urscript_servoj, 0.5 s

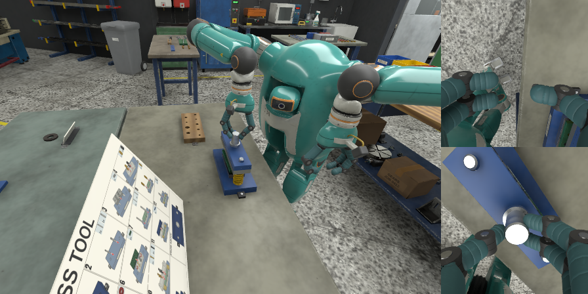R joints 115 33 -82 97 106 -84 147, 397 44 162, 1 -1 -100, 50 -87 1, 16, tips 0 -16 145, 12 17 146, -12 16 145. L joints 94 100 -72 126 -72 87 22, 348 330 176, 0 0 -100, 89 -45 0, 30, tips 0 24 130, 12 -23 131, -12 -23 131. Torso joints 471. Base. Camera 834 517 553, -51 -65 -57, -80 60 3
servoj([2.0098, 0.5715, -1.4232, 1.6913, 1.8414, -1.4610, 2.5728]) # right
rq_move(224) # right
set_thumb([0.000, -0.016, 0.145]) # right
set_index([0.012, 0.017, 0.146]) # right
set_middle([-0.012, 0.016, 0.145]) # right
servoj([1.6478, 1.7397, -1.2576, 2.2026, -1.2581, 1.5228, 0.3767]) # left
rq_move(194) # left
set_thumb([0.000, 0.024, 0.130]) # left
set_index([0.012, -0.023, 0.131]) # left
set_middle([-0.012, -0.023, 0.131]) # left
set_torso([0.471])
set_base([0.000, 0.000, 0.0000])

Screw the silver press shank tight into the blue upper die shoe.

servoj([2.0085, 0.5677, -1.4225, 1.6951, 1.8363, -1.4626, 2.6299]) # right
rq_move(213) # right
set_thumb([0.000, -0.019, 0.145]) # right
set_index([0.012, 0.020, 0.146]) # right
set_middle([-0.012, 0.019, 0.146]) # right
servoj([1.6480, 1.7408, -1.2572, 2.2033, -1.2578, 1.5227, 0.3765]) # left
set_middle([-0.012, -0.024, 0.131]) # left
set_base([0.000, 0.000, -0.0001])
